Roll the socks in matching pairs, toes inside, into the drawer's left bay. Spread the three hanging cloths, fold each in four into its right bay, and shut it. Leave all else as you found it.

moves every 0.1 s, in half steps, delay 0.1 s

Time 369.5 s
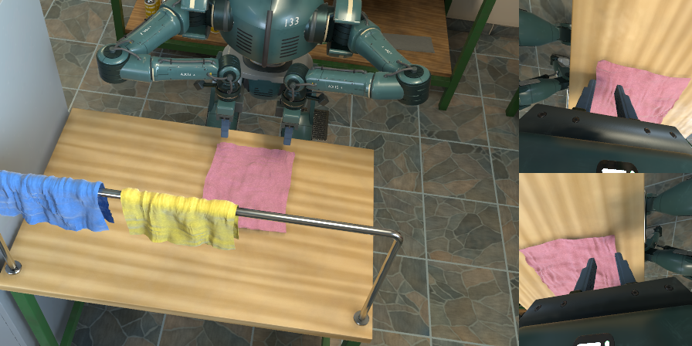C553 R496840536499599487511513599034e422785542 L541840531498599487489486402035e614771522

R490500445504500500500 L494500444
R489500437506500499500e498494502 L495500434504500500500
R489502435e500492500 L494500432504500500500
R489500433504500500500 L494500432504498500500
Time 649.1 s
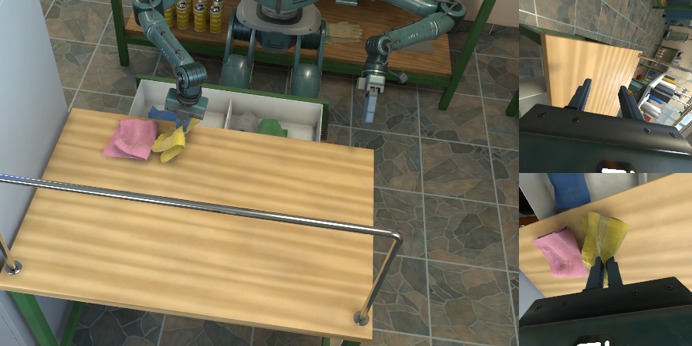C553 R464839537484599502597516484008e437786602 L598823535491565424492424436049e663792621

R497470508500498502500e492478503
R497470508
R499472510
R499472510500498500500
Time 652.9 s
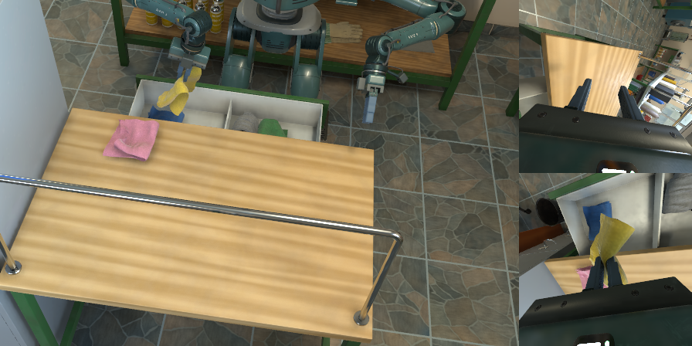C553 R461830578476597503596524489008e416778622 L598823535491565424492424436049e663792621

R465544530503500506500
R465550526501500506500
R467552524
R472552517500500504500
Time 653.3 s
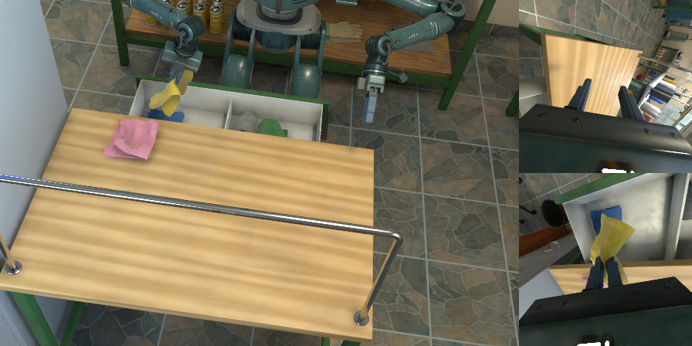C553 R454839584473596503595528489008e411782629 L598823535491565424492424436049e663792621

R475550509500500504500
R478548504501500506500
R480548502
R484552502500500504500
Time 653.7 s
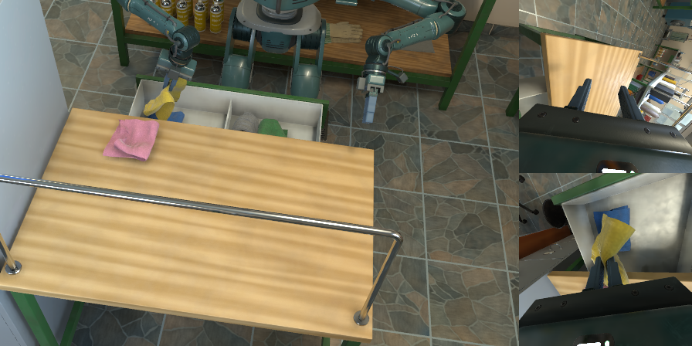C553 R449849586470595504595531489008e409786633 L598823535491565424492424436049e663792621

R486552502500500504500
R488554501500500504500
R488550501500500504500
R492538501
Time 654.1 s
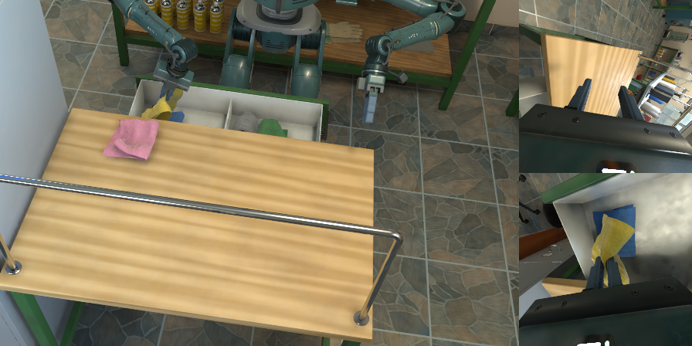C553 R446861586467594504594533489008e410790633 L598823535491565424492424436049e663792621

R496524500
R500512500
R500504500
hold
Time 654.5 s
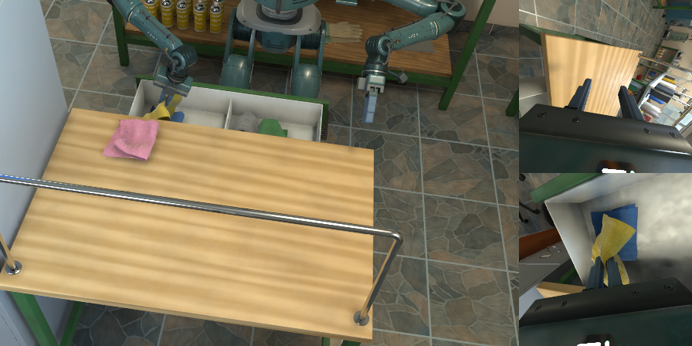C553 R445865586466594504593534489008e410792633 L598823535491565424492424436049e663792621

hold
R500502498498500502500
R502508498
R504516500
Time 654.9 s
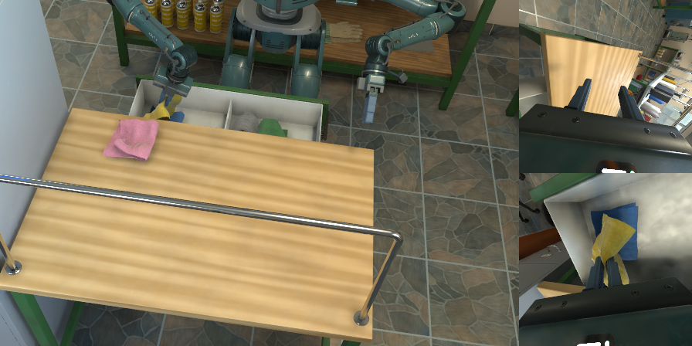C553 R445866586466594504593535489008e410792633 L598823535491565424492424436049e663792621

R506522499
R508524499500500502500
R510524499
R512520499500500502500
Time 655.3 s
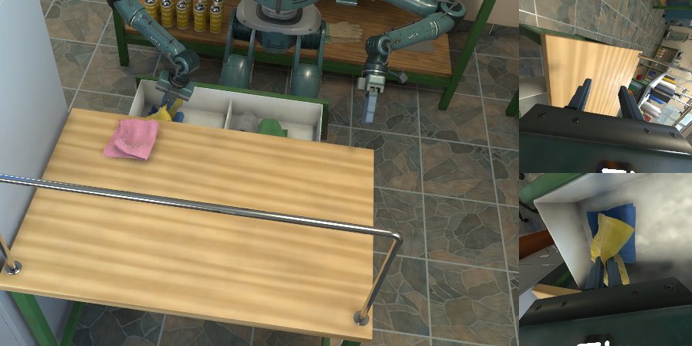C553 R446870586465593504593536489008e411794631 L598823535491565424492424436049e663792621

R516518498500498502500
R518518498
R522516497500500502500
R524514497
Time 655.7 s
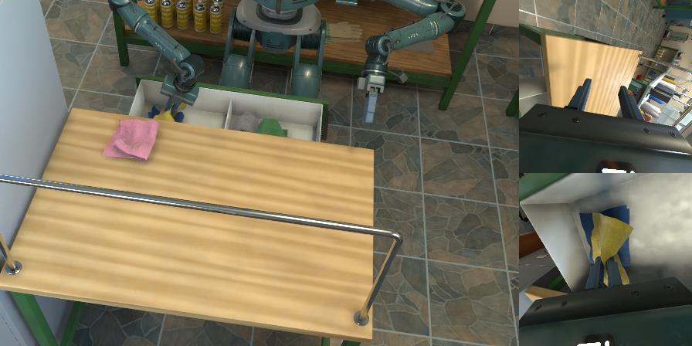C553 R450874586464593504592537490008e414797628 L598823535491565424492424436049e663792621

R526514497
R524512497
R524512497
R522512497
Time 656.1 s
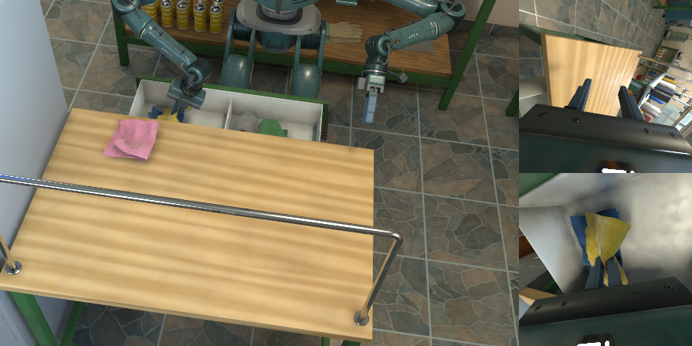C553 R455877585463593504592537489008e417799624 L598823535491565424492424436049e663792621

R524514497
R524514497
R524512497
R522510497500500498500e514504484
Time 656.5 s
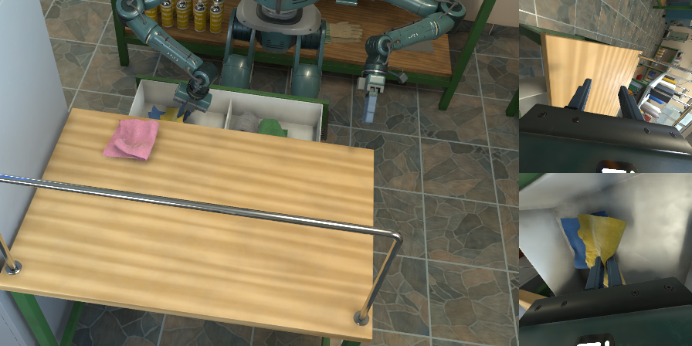C553 R460880585463593504592537489008e420802620 L598823535491565424492424436049e663792621

R522510497
R516508496
R512506499
hold
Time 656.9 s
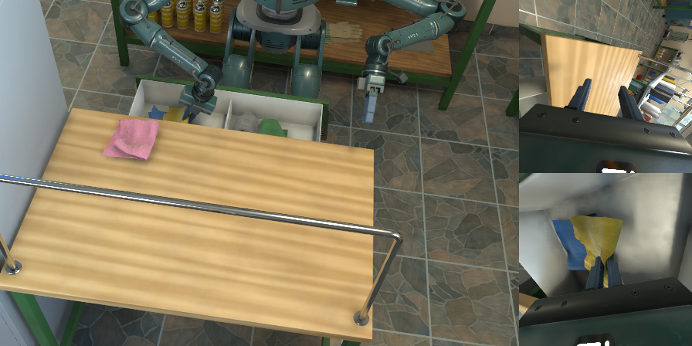C553 R463882584464593504592537489008e423803617 L598823535491565424492424436049e663792621

hold
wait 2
R504502500500500498500
R508506499500500496500
R512512499499500494500
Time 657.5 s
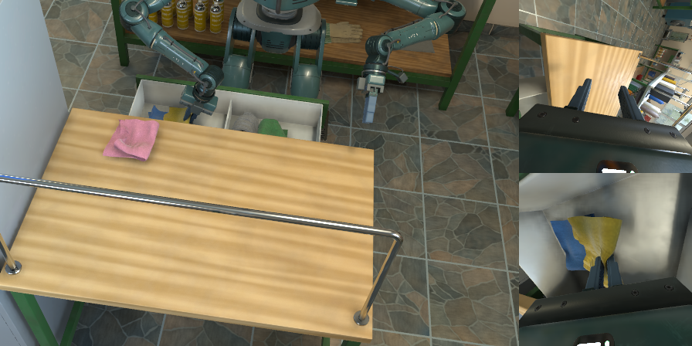C553 R464882584465593504593536489008e423803617 L598823535491565424492424436049e663792621

R516516498499500492500
R520518496499500492500
R522518496499500492500
R522518496499500490500
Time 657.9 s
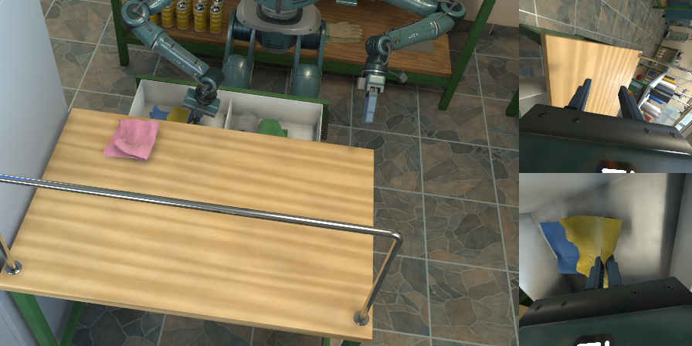C553 R468886583469595503595531489008e424805617 L598823535491565424492424436049e663792621

R522518497499500490500
R522518497499500490500
R524518497497500488500
R524518497498500486500
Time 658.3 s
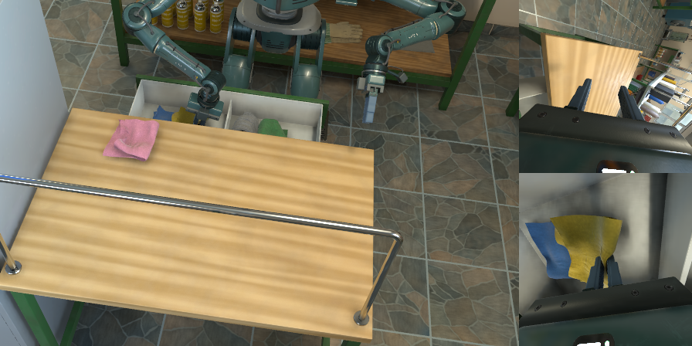C553 R473889583476597503596524489008e425808617 L598823535491565424492424436049e663792621

R522518497498500486500
R522518496498500486500
R522516496499500488500
R516512496499500490500
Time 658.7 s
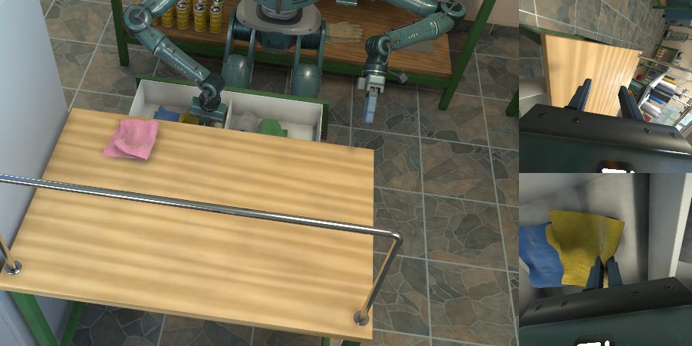C553 R477893582486599502598514489008e425810618 L598823535491565424492424436049e663792621

R510508499499500494500
R504504500
hold
R500500500
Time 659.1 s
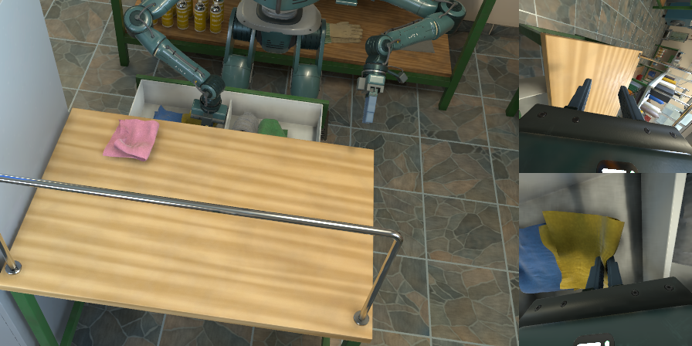C553 R479895582490599501599510488008e426811618 L598823535491565424492424436049e663792621

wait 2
R500500500500500498504
R502500500500500496510
R504500502499500494500
R504500502499500494500
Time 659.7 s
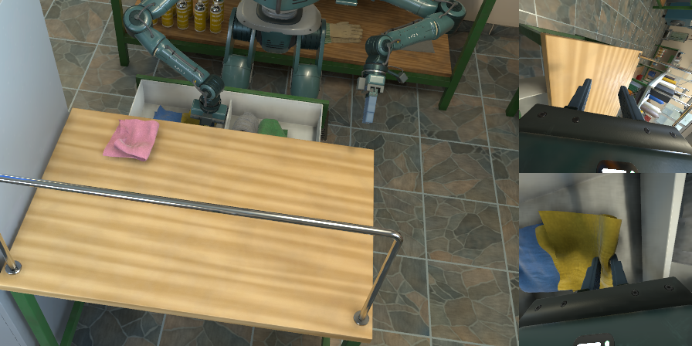C553 R479895582491600501599509488018e425811618 L598823535491565424492424436049e663792621

R504500500499500492497
R506500499499500490507
R506500499499500490500e493492505
R506500499499500492517
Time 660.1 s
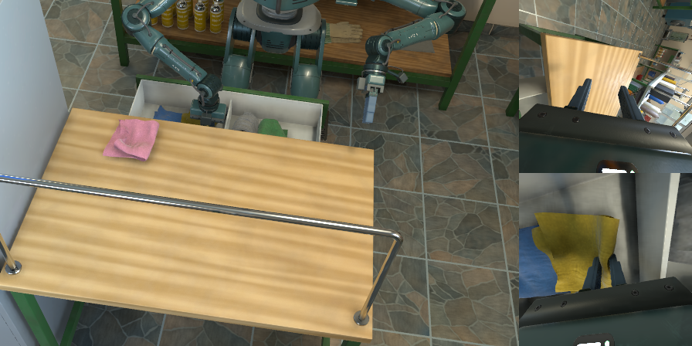C553 R481895582498600500599502488020e424811620 L598823535491565424492424436049e663792621

R508500497497500492500
R508500499499500490506
R508500499499500490500
R508500499499500490506
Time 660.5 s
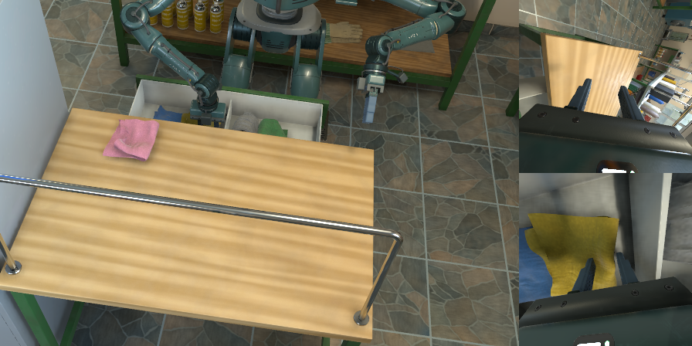C553 R482895582504600499599496488038e423810621 L598823535491565424492424436049e663792621

R510500499499500490500
R510500499499500490500
R508500499499500492500
R504500500
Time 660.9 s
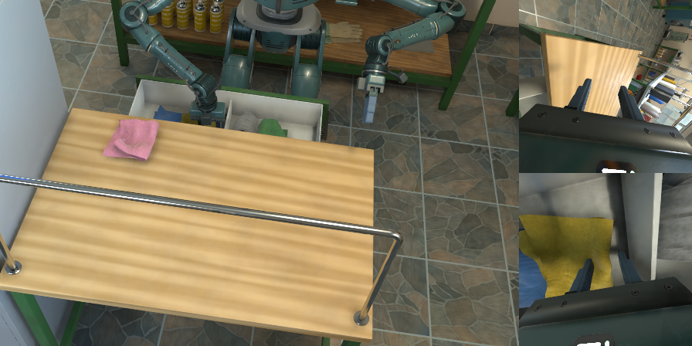C553 R484895581511599499599489489044e422811623 L598823535491565424492424436049e663792621

R502500500500500498500
R500500500500500498503
hold
hold
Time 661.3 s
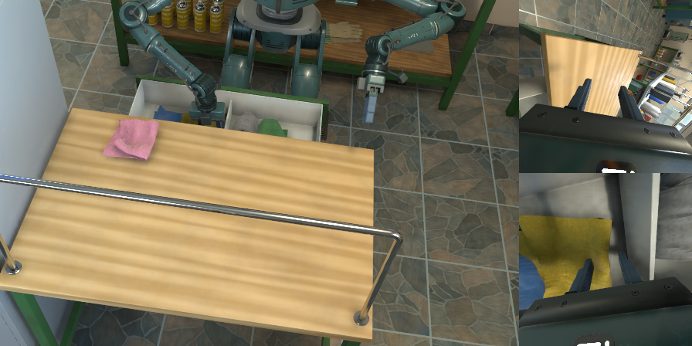C553 R484895581513599498599487489047e421811623 L598823535491565424492424436049e663792621

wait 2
R500490500500500502500
R498476500500500504500
R494456501501500506500
R490440501501500506500
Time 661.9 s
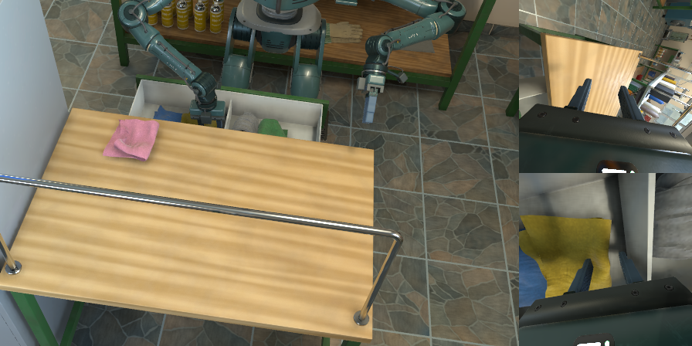C553 R484892581511599498599488489047e421810623 L598823535491565424492424436049e663792621

R488430501501500506500
R486428502501500508500
R484424500501500508500
R480422498503500506503e486458502
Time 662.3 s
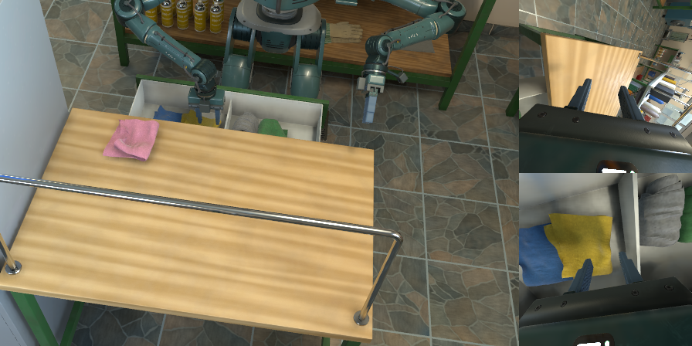C553 R482878582507600499599493488047e418804623 L598823535491565424492424436049e663792621

R475420497503500506500
R473424495501500506500
R471430493501500506500
R471436491
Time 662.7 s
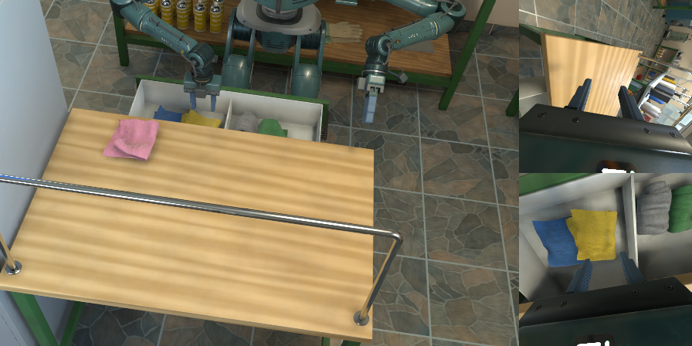C553 R477862581502600499599498488050e415796625 L598823535491565424492424436049e663792621

R468448488502500504500
R463456480500500504503
R456460467500500504500
R452462453
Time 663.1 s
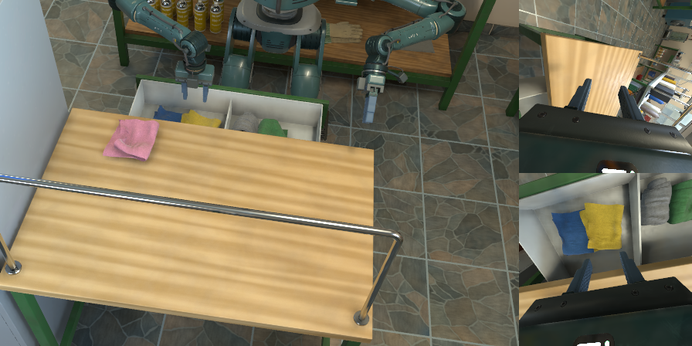C553 R470850578499600500599501488052e413791627 L598823535491565424492424436049e663792621

R451468445500500502500
R449472439500500504500
R451480437e510484483
R451488437500500504500
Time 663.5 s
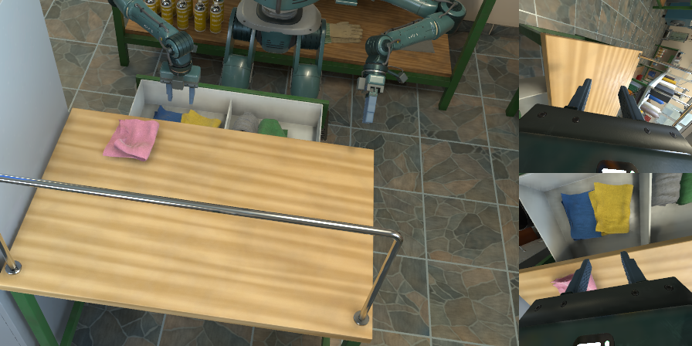C553 R460843567498600500599503488053e414788625 L598823535491565424492424436049e663792621

R455498439
R457506443498502502500
R459512442498502502500
R461518440500502502500
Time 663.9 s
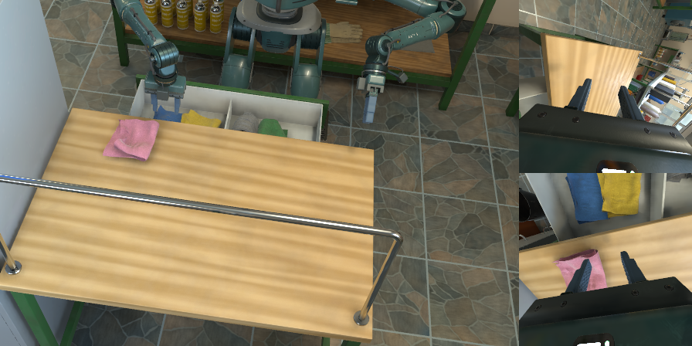C553 R450842554496600501599504488053e417787620 L598823535491565424492424436049e663791621

R463526440500502502500
R465528444
R473524457
R485516472
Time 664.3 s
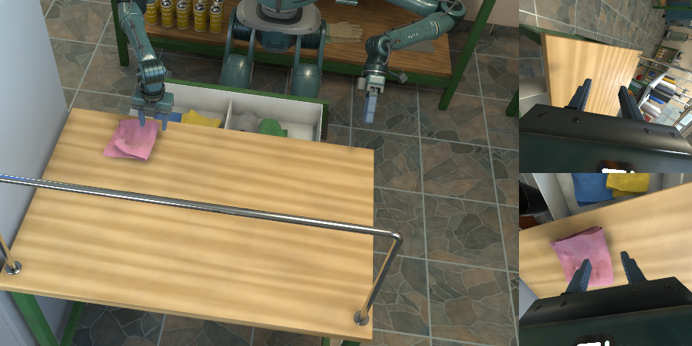C553 R442847542495600501599505487053e423789613 L598823535491565424492424436049e663791621

R494508487
hold
R498500500
hold
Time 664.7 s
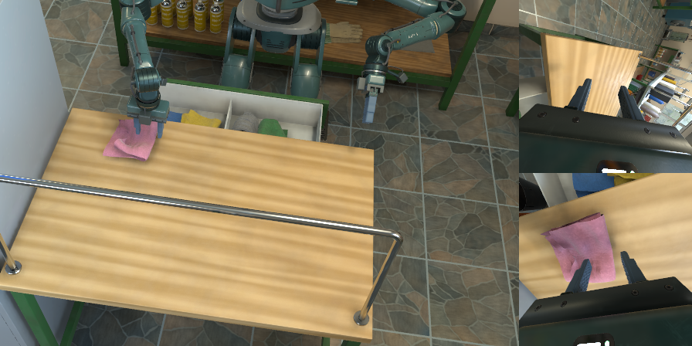C553 R440849538495600501599505487053e426790611 L598823535491565424492424436049e663791621

R500502500
R500506498
R500510498
R498520498500502502500
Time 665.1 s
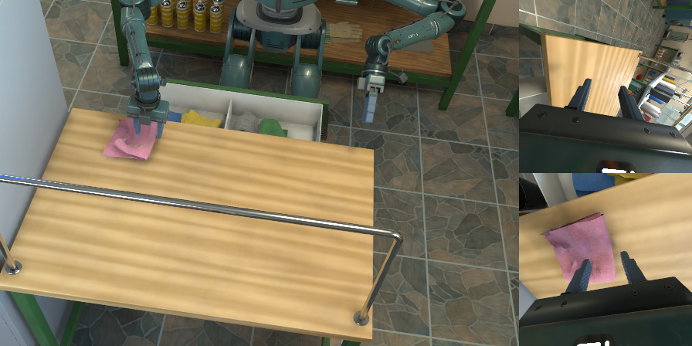C553 R440850538495600501599505487053e426790611 L598823535491565424492424436049e663791621

R498528498
R498534498500502500500
R498532498
R500524500500502500500
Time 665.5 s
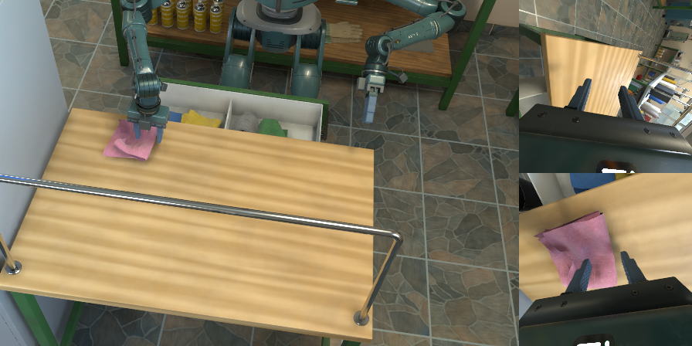C553 R439855538494600501599506486053e427792610 L598823535491565424492424436049e663791621

R500516500
hold
hold
hold
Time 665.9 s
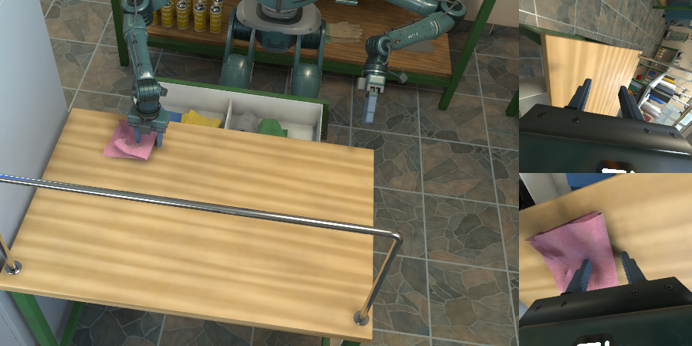C553 R439859538494600501599506485053e427794610 L598823535491565424492424436049e663791621

R500500500
R500502500
R500506500
R500506500
R500506500
R498506500
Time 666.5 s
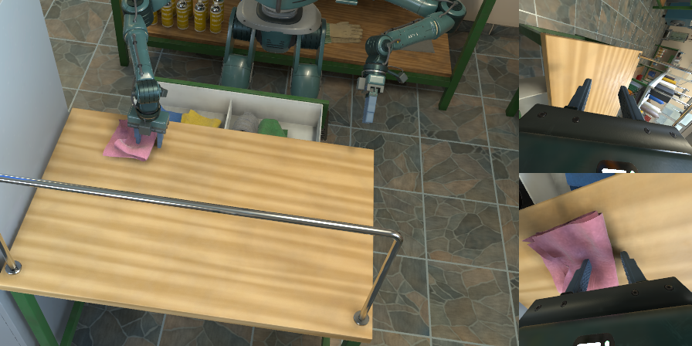C553 R439860538494600501599506485053e428794610 L598823535491565424492424436049e663791621

R498506500
R500508500
R500508500500500500497
R498508500
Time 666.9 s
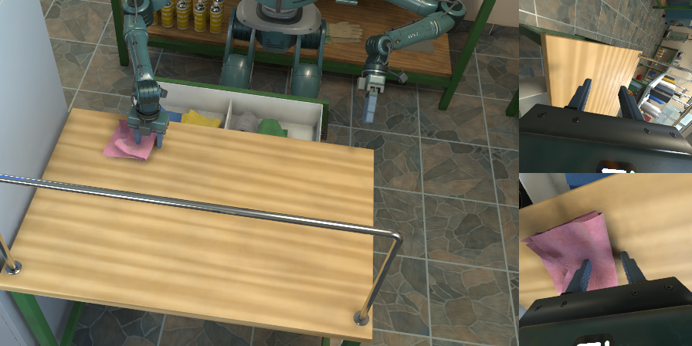C553 R439860538494600501599506485053e428795610 L598822535491565424492424436049e663791621

R494508501500500500495
R492508501
R492508503500500502496
R490506503
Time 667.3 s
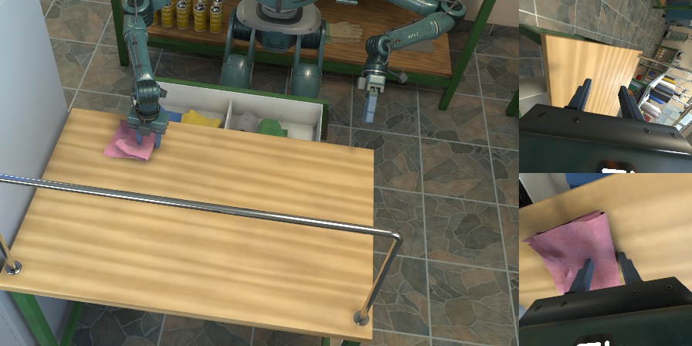C553 R439860538494600501599506485045e428795610 L598823535491565424492424436049e663791621

R492508503500500502495
R490508503
R494506503500500500496
R492508503500500502500
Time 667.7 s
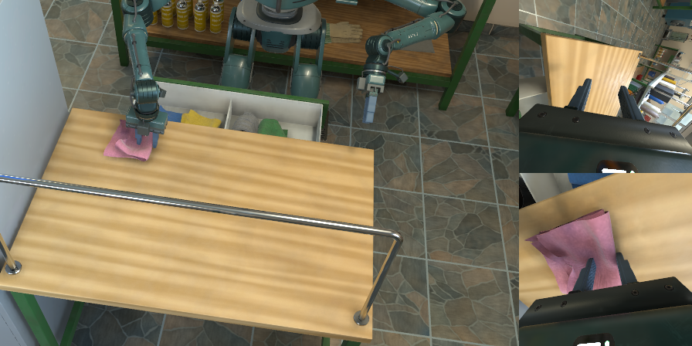C553 R438860538493600500599507485037e427795611 L598823535491565424492424436049e663791621

R492508501500500502495
R492508503502500502500
R492508503502500502495
R492506503
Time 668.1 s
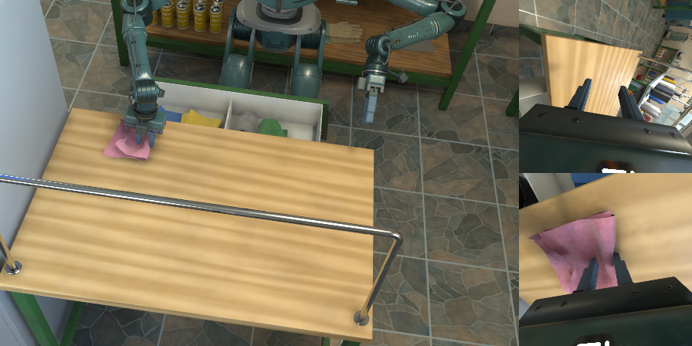C553 R436860538492600500598508485028e427795611 L598822535491565424492424436049e663791621

R492508503500500502495
R492508501500500504500
R492508503500500504492
R492506503502500504500
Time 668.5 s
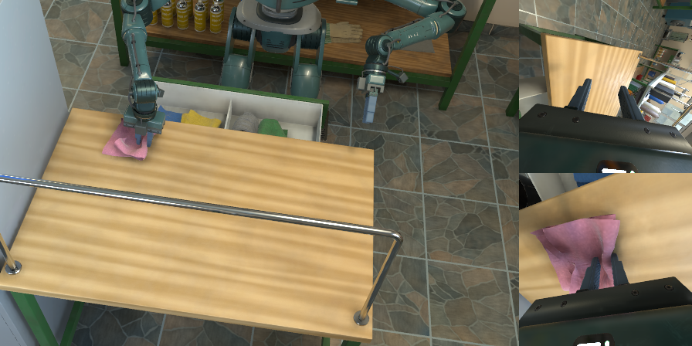C553 R435860538490600501598510485020e427795611 L598822535491565424492424436049e663791621

R490508503502500504494
R490508501500500504500
R490508503501500506494
R490508503503500506494
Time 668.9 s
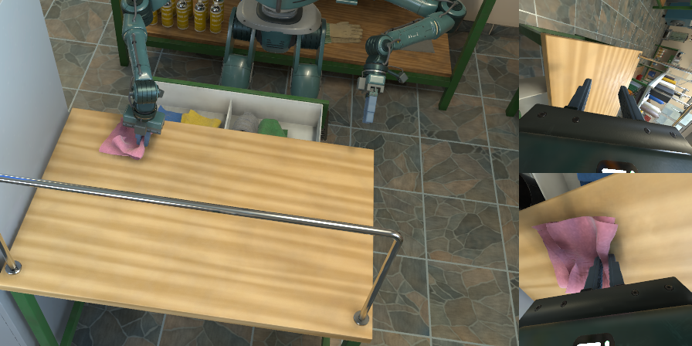C553 R434860538488599501598512485012e427794611 L598822535491565424492424436049e663791621

R492508503502500504495
R492508503500500502495
R494506503500500502495
hold
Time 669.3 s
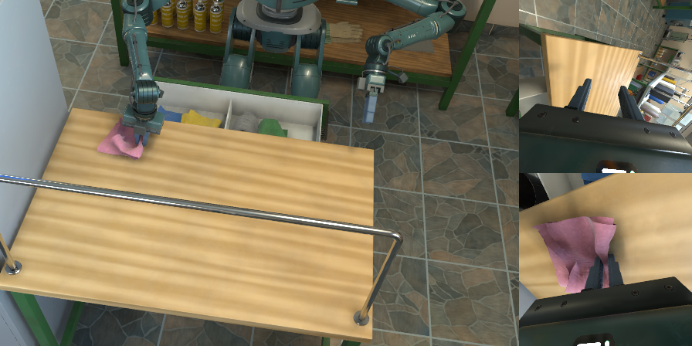C553 R433860538485599501598515485010e427794611 L598823535491565424492424436049e663791621

R498508500
hold
hold
hold
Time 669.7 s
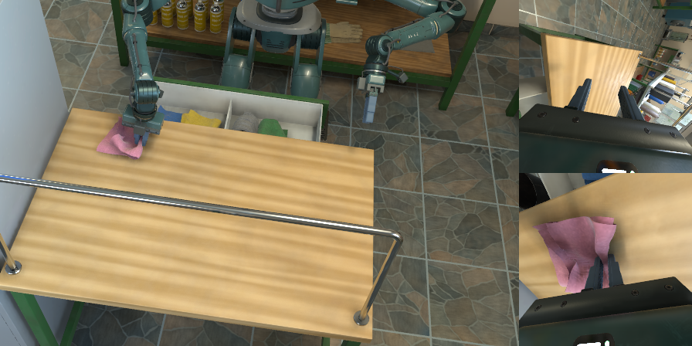C553 R433860539484599502598516485010e427794610 L598822535491565424492424436049e663791621

hold
R498500500
R496498500
R494490503
R494478503
R496470500
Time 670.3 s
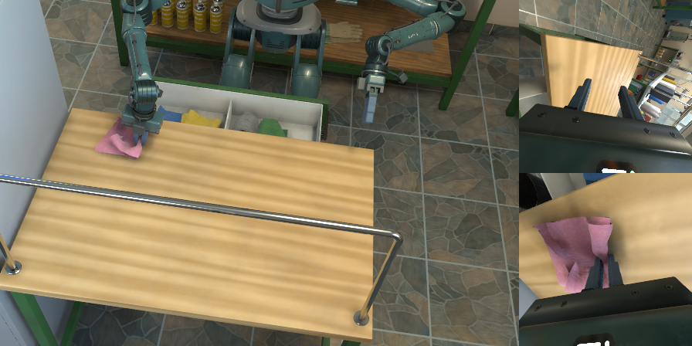C553 R432859539484599502598516485010e427794611 L598823535491565424492424436049e663791621

R496470500502498500500
R494470501
R492470501
R492470503
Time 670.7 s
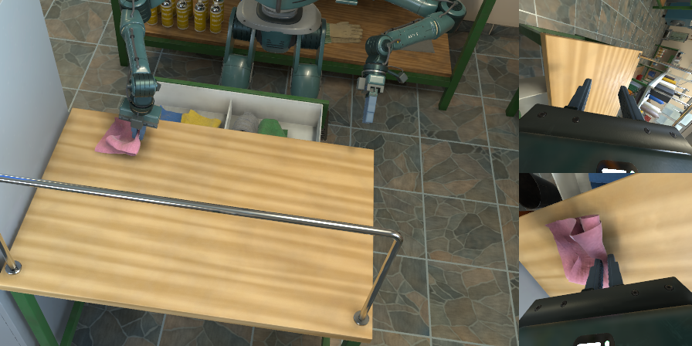C553 R431853539484599502598516486010e426791611 L598823535491565424492424436049e663791621

R494470503
R494470503
R493470505
R493470505
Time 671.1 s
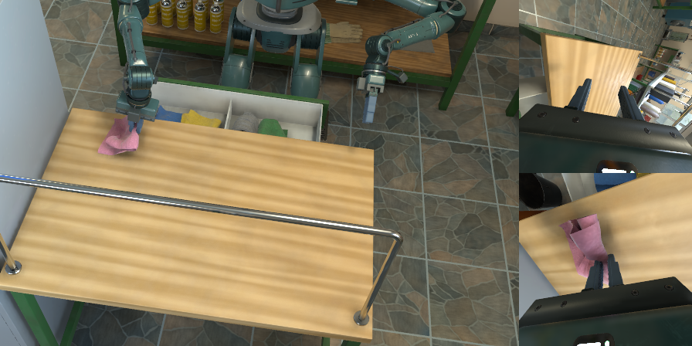C553 R430847539484599502598516486010e424789612 L598822535491565424492424436049e663791621

R494470505
R498470504
R499472506
R501470506
